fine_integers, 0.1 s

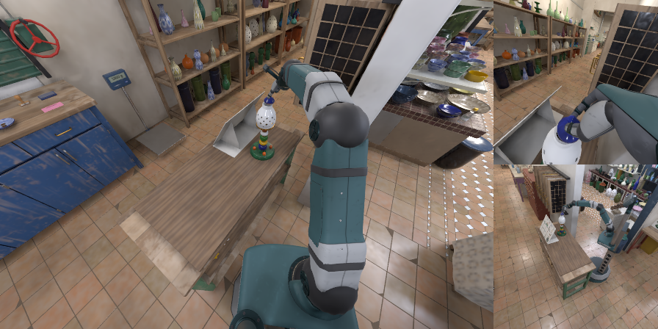R 783 158 427, 20 46 -87, 91 -40 0, 2, tips 16 36 124, 16 61 125, 6 45 62. Base. Head 7 52. Camera 15 182 847, 61 7 -79, 12 -99 0
78318,15768,42722,-23379,-15223,-6244,220,1555,3596,12373,1643,6129,12489,629,4503,6237,0,0,0,1186,9030

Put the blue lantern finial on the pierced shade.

78693,16555,42100,-23308,-15319,-6273,0,1665,4941,11971,1821,4766,12009,629,4506,6227,-2,0,1,1179,9029
